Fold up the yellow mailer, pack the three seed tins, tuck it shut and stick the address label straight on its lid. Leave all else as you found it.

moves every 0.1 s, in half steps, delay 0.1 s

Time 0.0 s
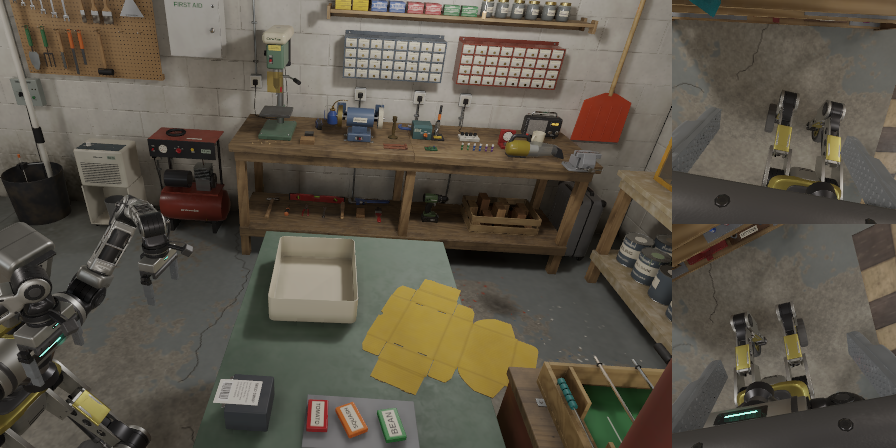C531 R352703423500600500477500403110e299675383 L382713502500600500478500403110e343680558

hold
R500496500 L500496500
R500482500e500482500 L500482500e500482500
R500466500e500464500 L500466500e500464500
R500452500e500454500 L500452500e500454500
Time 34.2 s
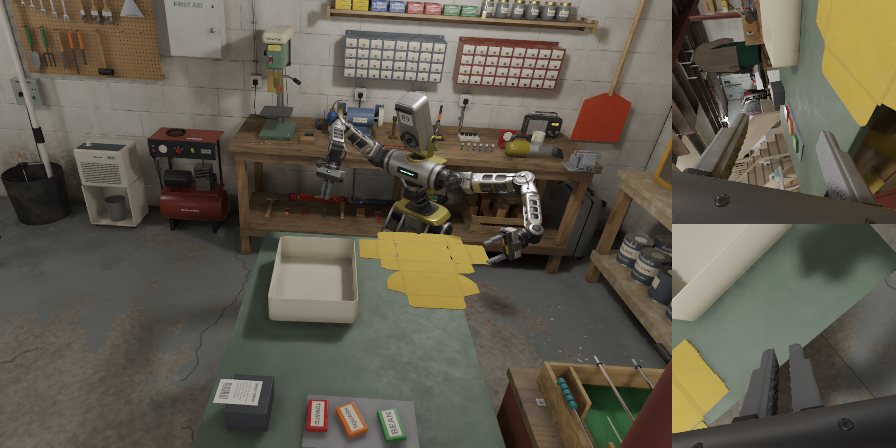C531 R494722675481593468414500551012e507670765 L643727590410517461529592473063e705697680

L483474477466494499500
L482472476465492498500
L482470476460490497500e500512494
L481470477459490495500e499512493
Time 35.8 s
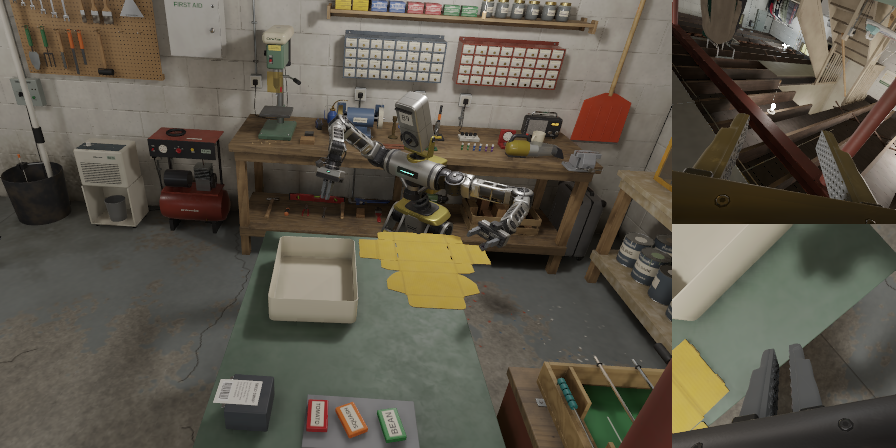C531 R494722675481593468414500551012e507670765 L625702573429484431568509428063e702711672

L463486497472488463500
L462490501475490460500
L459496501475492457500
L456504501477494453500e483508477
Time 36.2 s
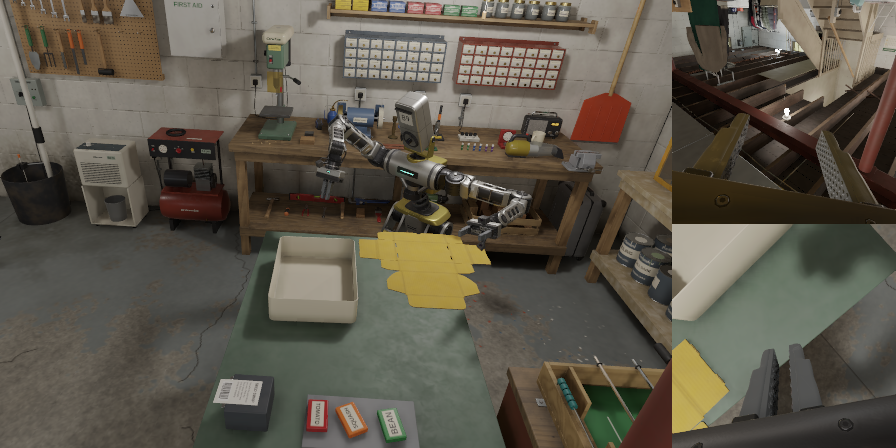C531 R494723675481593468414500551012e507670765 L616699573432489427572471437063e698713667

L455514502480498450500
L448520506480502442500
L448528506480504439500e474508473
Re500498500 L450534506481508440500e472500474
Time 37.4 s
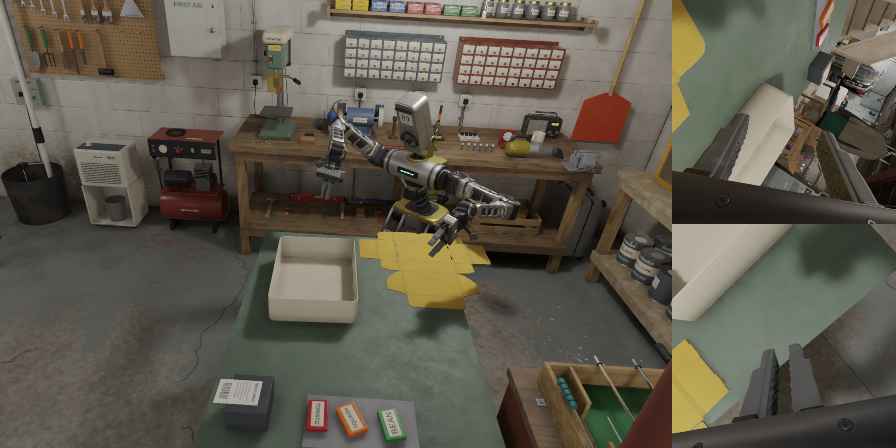C531 R494722675481593468414500551012e507670765 L587721580436550442463414465063e678712651

L481534527485538442500e463478482
L485530528488538445500e468478487
L491522525489538449500e469478488
L494516525491538450500e468474490
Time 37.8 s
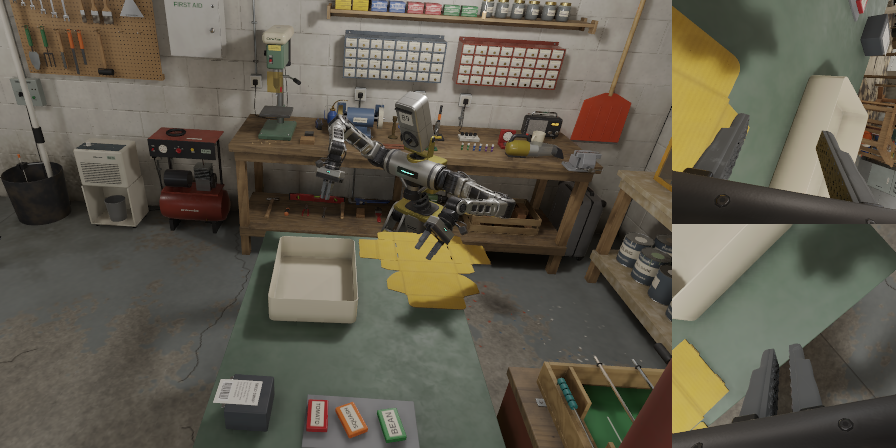C531 R494723675481593468414500551012e507670765 L583728586447570452425435490063e671707648

L498514524492538455500e469474491
L501510524492536457500e475480494
L504506521494534462500e476478495
L505504520496532465500e477478497
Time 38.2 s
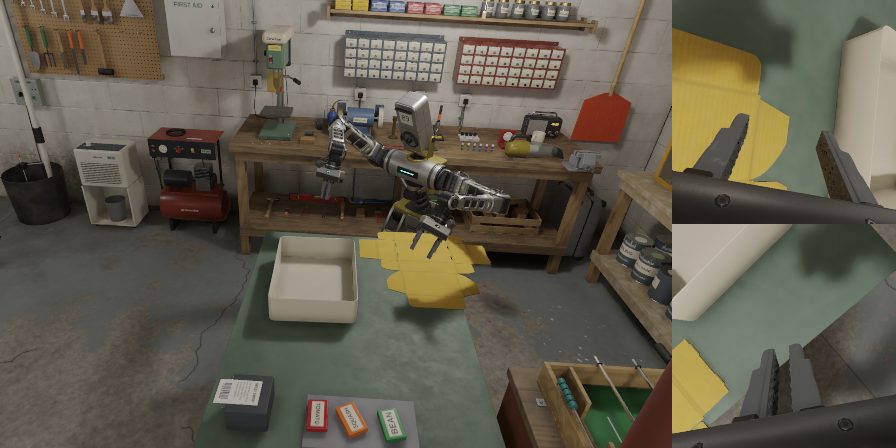C531 R494723675481593468414500551012e507670765 L583731590458581459409460514063e667704647

L505500520496528467500e477480497
L507498518498526472500e482482498
L507498516499524476500e486482500
L507496513499522479500
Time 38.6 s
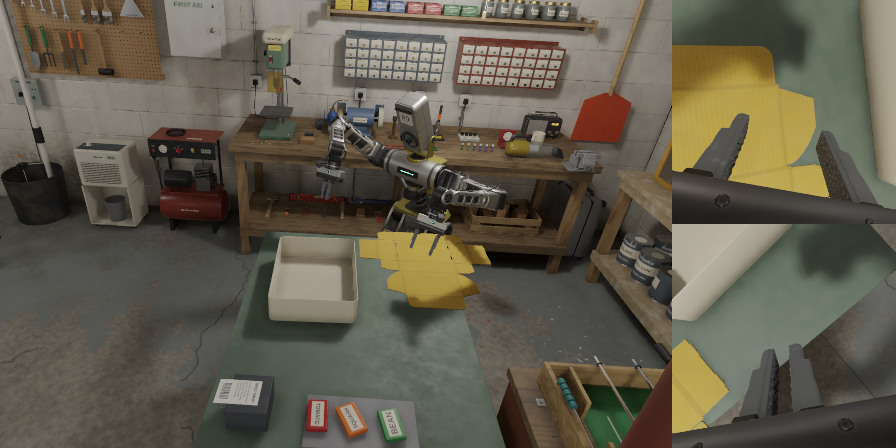C531 R494723675481593468414500551012e507670765 L585731594471589464408483535063e663699647

L507498510499518482500
L506498509499514484500
L504496507500510489500
L504496504500508492500
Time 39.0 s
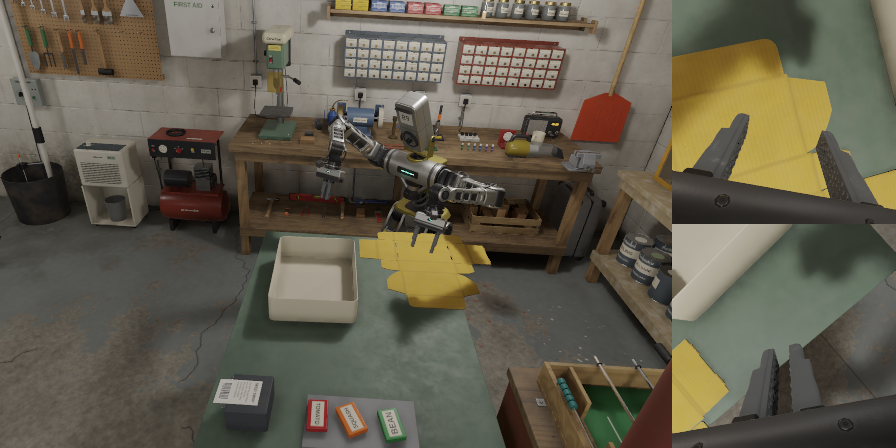C531 R494723675481593468414500551012e507670765 L586730597479592467413497548063e660697647

L503498503
L501500501500502497500
hold
hold
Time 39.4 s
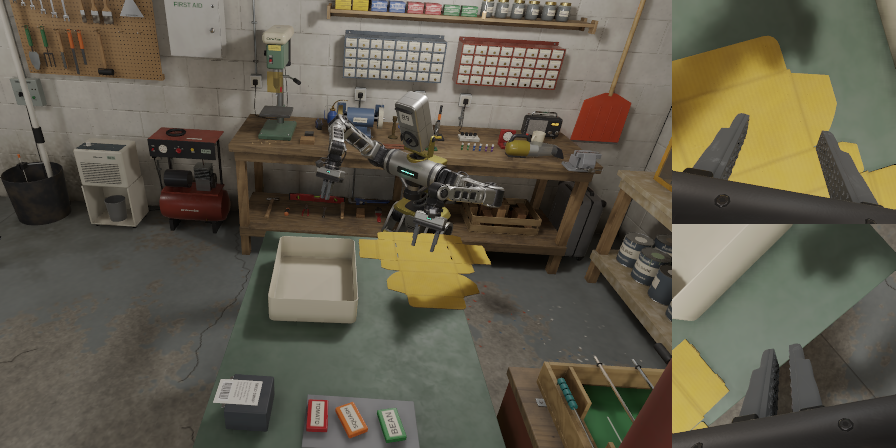C531 R494723675481593468414500551012e507670765 L587730597481593468414500551063e660696647

B500500502
B499500511
B498500526
L503500500 B497500541
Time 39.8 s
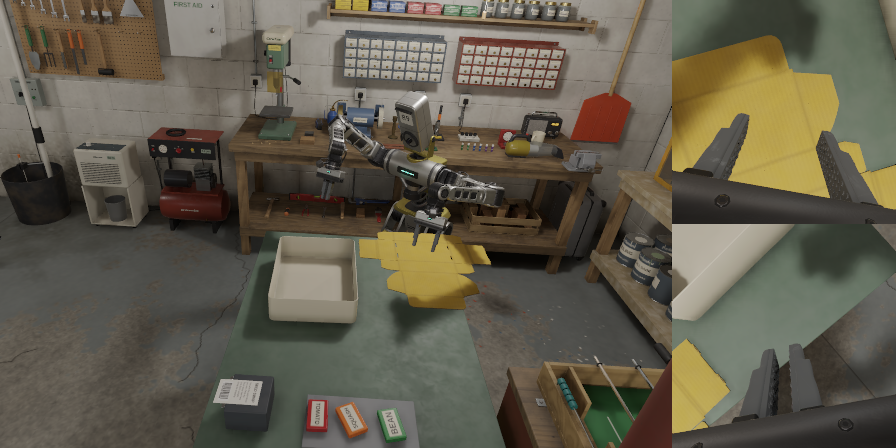C531 R496723673482593467413501549012e508670762 L590730597482593467413500549063e664696649

R503500497 L504502499 B497500554
R503500497 B496500563
L503500500 B496500570
B495499573
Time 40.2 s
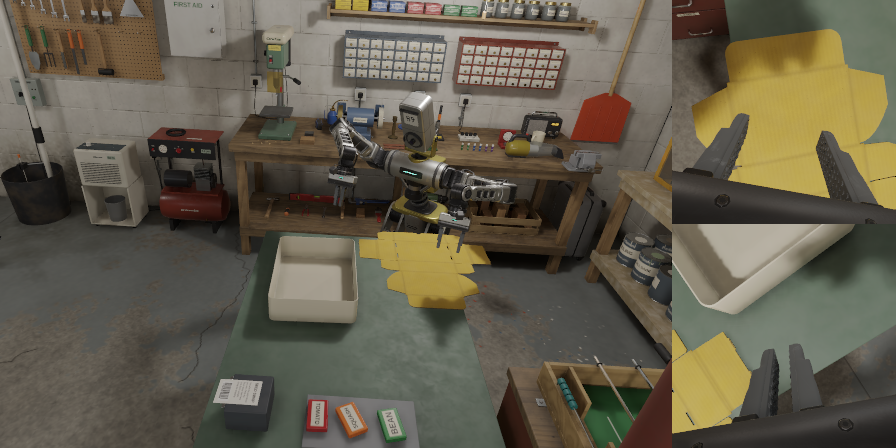C531 R514723656488593465406500534012e511670745 L619730597488593465406500534063e685697662

B495499573
R500500500 B496500569
B497500561
B497500551
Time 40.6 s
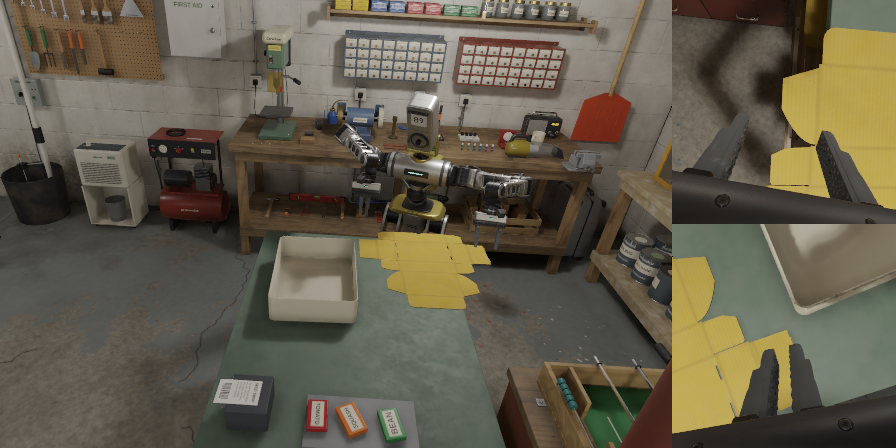C531 R536722642494593463401500516012e516670730 L652730604494593463401500516063e701697676

R499500501 L497500500 B497500538
R497500503 B498500524
hold
R494500500 L496500499
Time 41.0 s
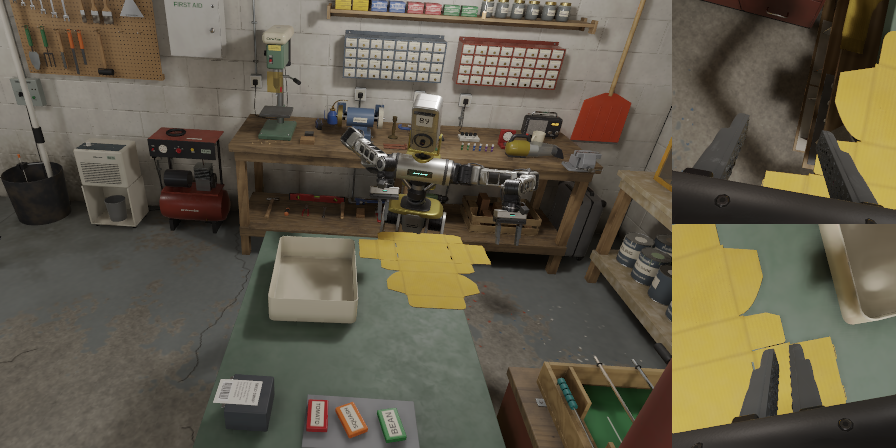C531 R553722635499593463400500503012e521670720 L671730611499593463400500504063e711697689

L496500499
hold
hold
R500516483497500500500 L494514491499500501500
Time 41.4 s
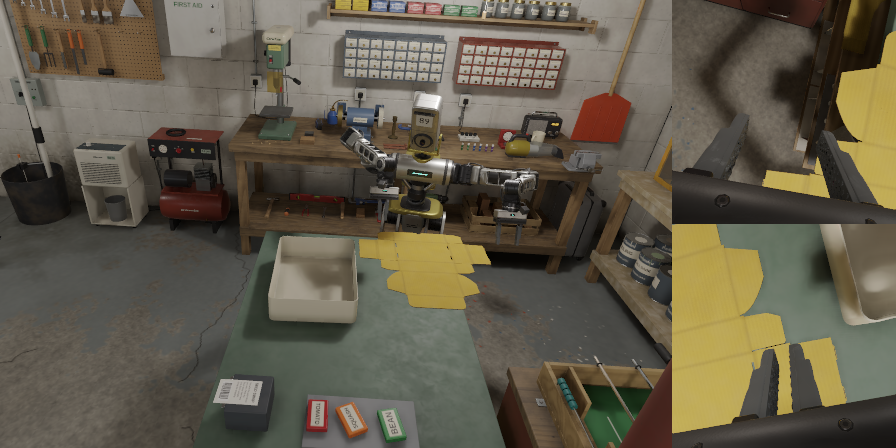C531 R552722635499593463400500503012e521670720 L671730610499593463400500504063e711696689

R499534465494500500500e500528475 L488532484
R498554443492500500500e503546460 L482552476499498504500
R498564429489498500500 L476562470497498506500
R498572421487498501500 L475568466496498504500
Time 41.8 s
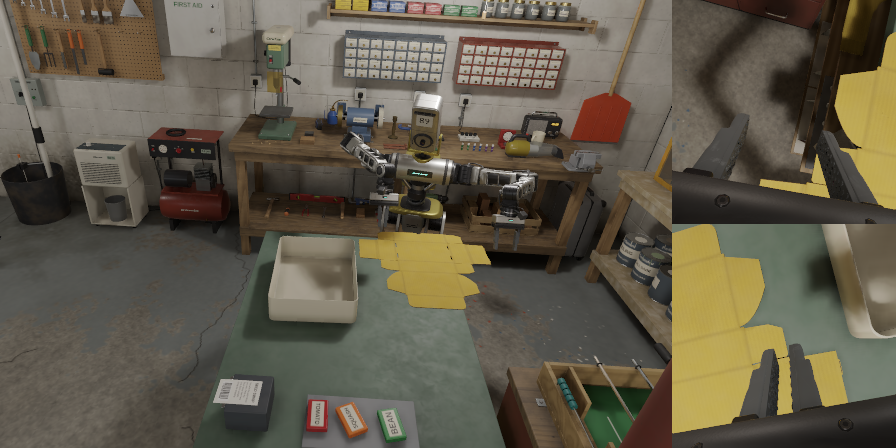C531 R552731626499591458400501503012e522679713 L668738607497592462400498503063e709700686

R497572419487498501500 L472572463496498504500
R497574419487498501500 L472574463496500507500
R498574421486500500500 L477572464497500508500
R500576425487500501500 L479570467497498508500
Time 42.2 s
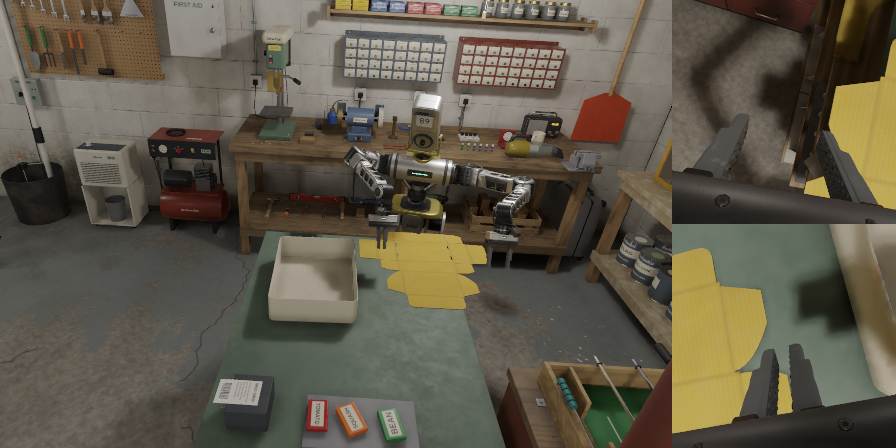C531 R551746609499587451400500502012e528692703 L662753599494591459400494502063e705706681

R500576434490498501500 L483566471497498508500
R501572449 L488558479498500510500
R499564465497500500500 L492548486500500508500
R499548482 L496536493
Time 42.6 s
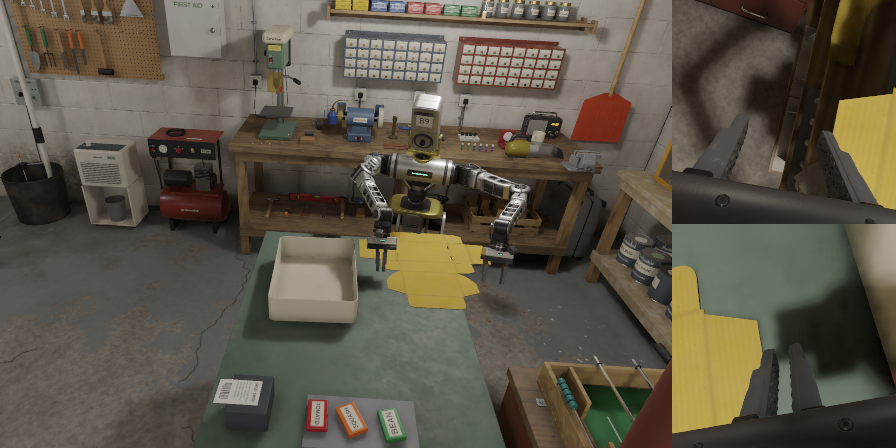C531 R551762596499584446400500501012e538708696 L659767594488590458401487501063e701712678

R500532494 L497526497499500501500
R499516499 L500514500
R500506500
L501502501
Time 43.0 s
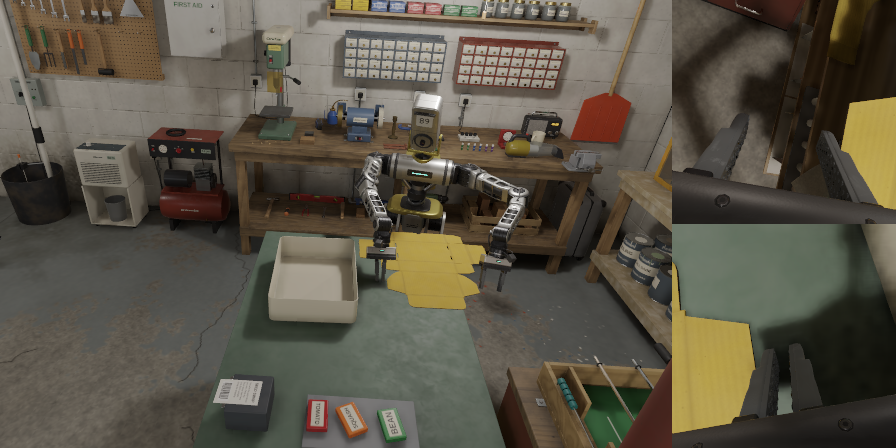C531 R550768595499584446400500501012e539711695 L658772593487590458401486501063e701714678

hold
L500500500
R500502500
R500504500
R500506500
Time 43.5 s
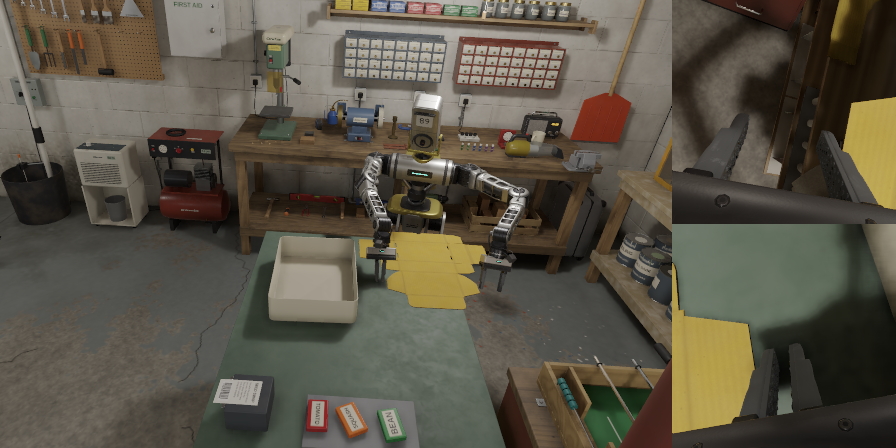C531 R551768595499584445400500501012e539711695 L658772593487590458401486501063e701714678

R500508500
R500510500
R500514500
R500516500
R500502500
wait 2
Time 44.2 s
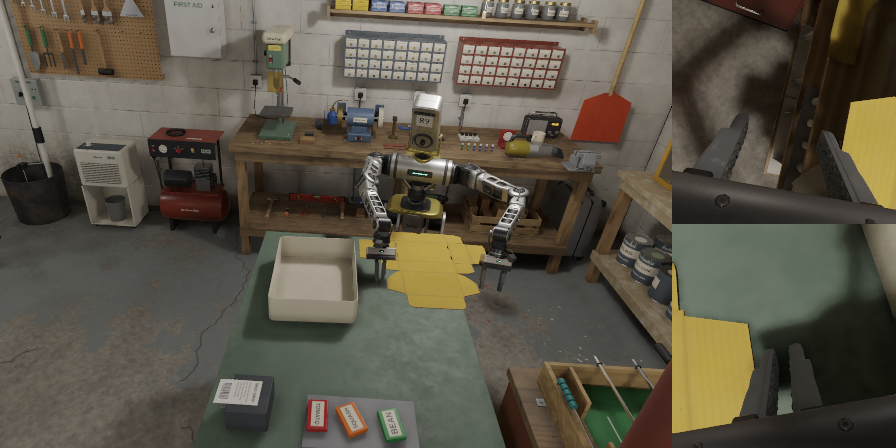C531 R551768595499584445400500501012e539711695 L658772593487590458401486501063e701714678

hold
hold
hold
R510504499500502500500 L489508494
R518504496 L480512491500502500500
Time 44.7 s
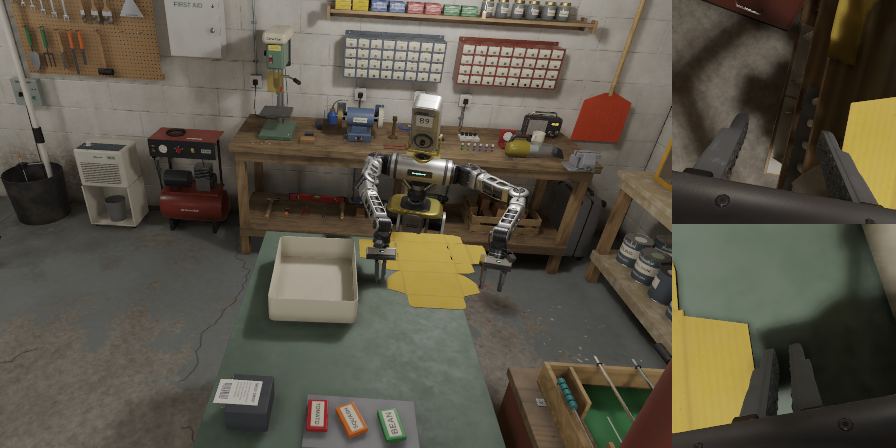C531 R551768595499584445400500502012e540711695 L658772593487590458401486501063e700714678

R521506496 L479506493
R514506497 L485492496
R510506499 L490484498
R507506499501500499500 L494480500
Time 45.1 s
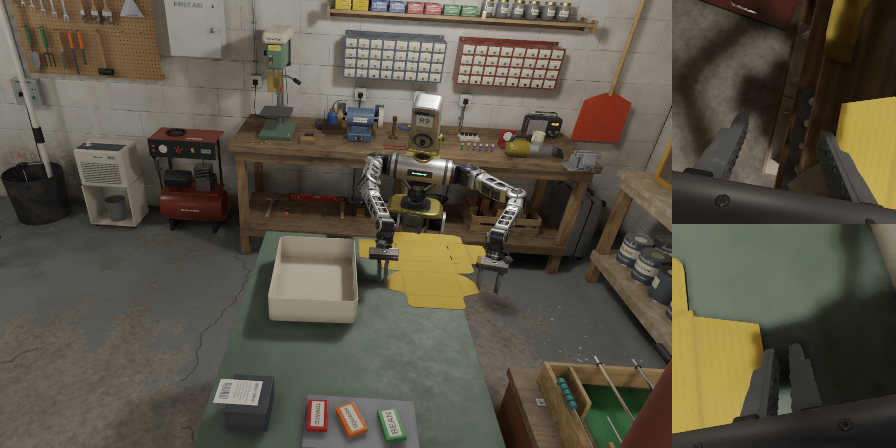C531 R553768594498584445400500503011e542712695 L654772592487590458401486502062e698714676

L494476500
L490470498
L487466498500500503500
L483466500500500506500
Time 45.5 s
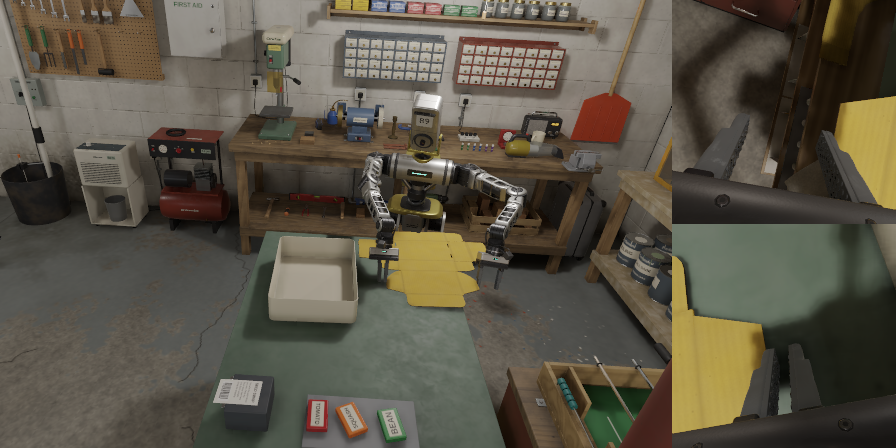C531 R553768594498584446400500503011e542712695 L654766592487590458401487502062e698711676

L479468501500502508500
L473468501500502511500
L467474498500502517500
L466484499501500521500
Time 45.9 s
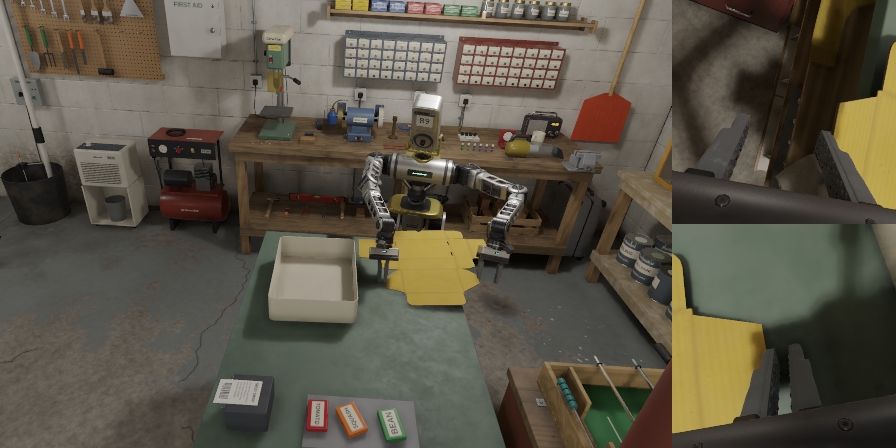C531 R553768594498584446400499503011e542712695 L651759592481589458402480502062e698710677

L469492500501500521500
L469494500500500520500
L466498499
L463504499
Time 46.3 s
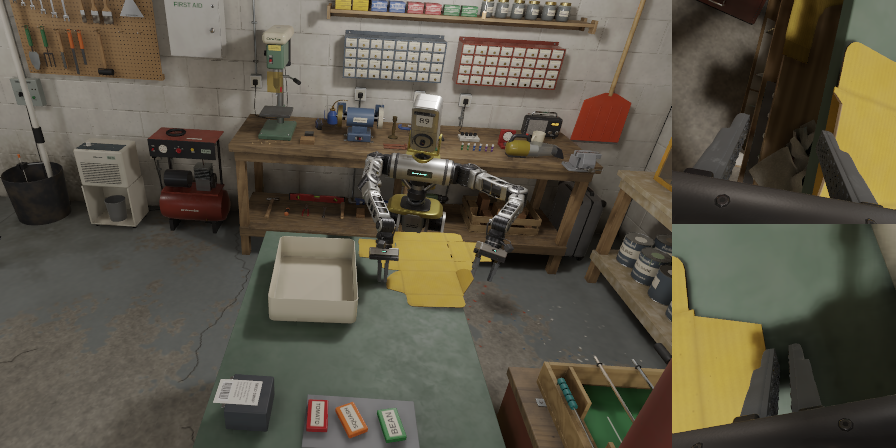C531 R553768594498584446400500503011e542712695 L644757592469585458406467502062e698711677

L460508499500502492500
L460508499500500483500
L460512499500500477500
L466520499500500475500
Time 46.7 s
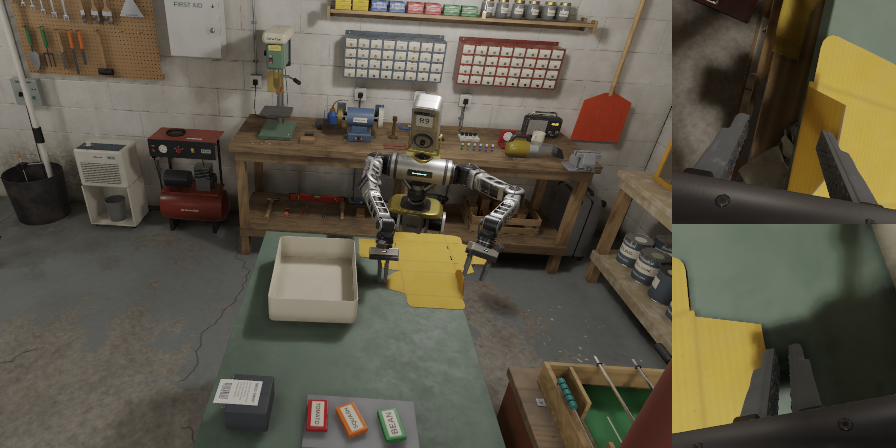C531 R553768594498584446400499503011e542712695 L637758592474587458404472502062e693710674

L472524500500500472500
L476524498500500472500
L480526500500500475500
L487528498500500480500
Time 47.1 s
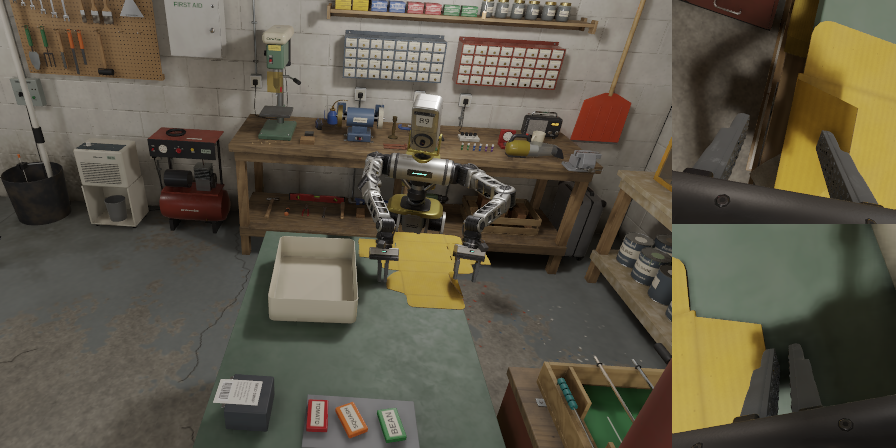C531 R553768594498584446400500503011e542712695 L630762592491590458400491502063e682708670

R510504499 L493530498502500484500
R513502499 L497528500500500489500
R513494499 L500518500
R513484499 L500516500
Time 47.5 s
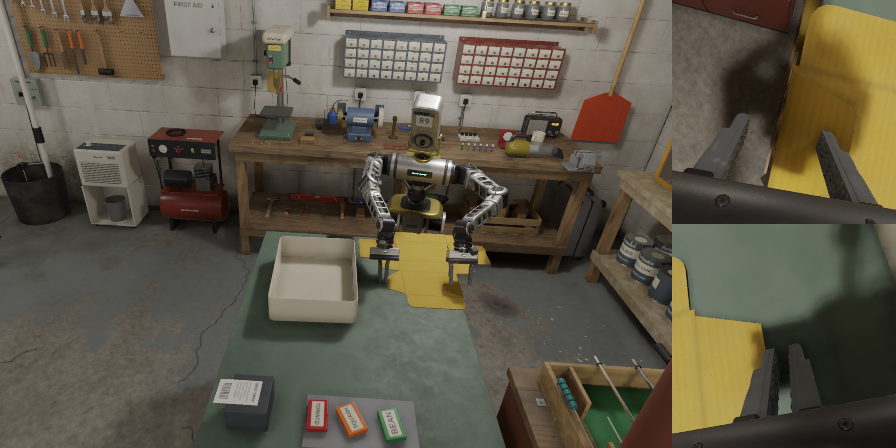C531 R554768594498584446400499503011e543712694 L628766592501590457400503502062e675709669

R513476499500500494500 L500516500503500497500
R516474499499500490500
R517472497499498484500
R520472497500498480500
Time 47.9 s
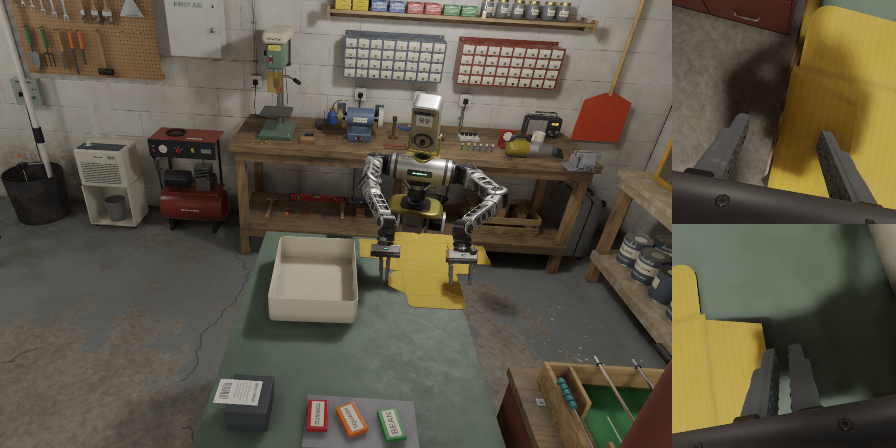C531 R555764594500584445400503504011e541710695 L628766592502590457400503502062e675709669

R523474498500498477500
R525476498499498476500
R528480498500500475500
R530484499500500475500
